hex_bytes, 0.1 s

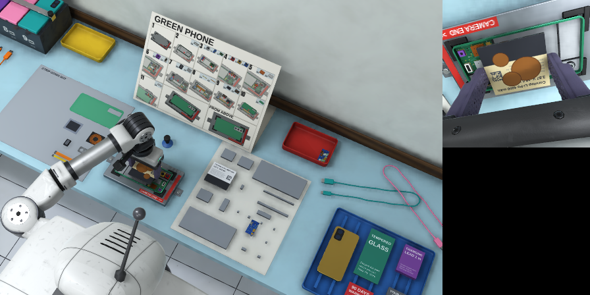R -163 1577 846, 0 100 0, -89 0 46, 74. Base. Camera 1627, 3 86 50, 100 -4 0

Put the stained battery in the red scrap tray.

7D66F27F2800800800606800800800
